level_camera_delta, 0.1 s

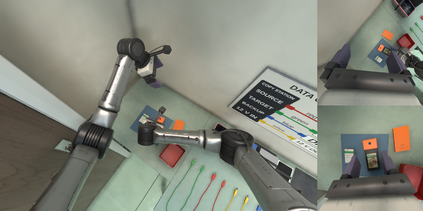R -12 758 237, 21 83 52, 93 0 -38, 56. L -4 556 392, 53 85 -2, -4 0 -100, 94. Head -5 66. Camera 847, 0 91 41, 100 0 0

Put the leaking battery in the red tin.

R500505500 L500500500
